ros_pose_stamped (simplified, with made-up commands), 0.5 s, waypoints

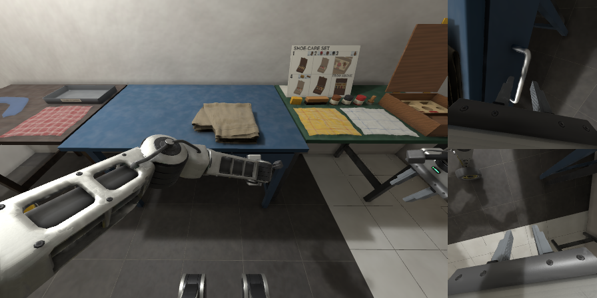R 338 -512 862, 9 0 -100, 100 0 9, 40. L 526 -113 714, 63 0 -77, -77 0 -63, 35. Base. Head 0 45. Camera 121 0 1245, 71 0 -71, 0 -100 0
right_pose: {position: {x: 0.3379, y: -0.5117, z: 0.8623}, orientation: {x: 0.707, y: 0.705, z: 0.030, w: 0.031}}
right_gripper: {position: 0.0397}
left_pose: {position: {x: 0.5263, y: -0.1135, z: 0.7137}, orientation: {x: -0.666, y: 0.666, z: -0.238, w: 0.238}}
left_gripper: {position: 0.0347}
base: {forward: 0.0000, left: 0.0000, turn_left: 0.000}
head: {pan: 0.000, tilt: 0.787}

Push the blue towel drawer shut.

right_pose: {position: {x: 0.3379, y: -0.5117, z: 0.8623}, orientation: {x: 0.707, y: 0.706, z: 0.030, w: 0.031}}
left_pose: {position: {x: 0.4882, y: -0.1125, z: 0.7635}, orientation: {x: -0.668, y: 0.670, z: -0.230, w: 0.229}}
left_gripper: {position: 0.0423}
base: {forward: 0.0001, left: 0.0000, turn_left: 0.000}
head: {pan: 0.000, tilt: 0.786}
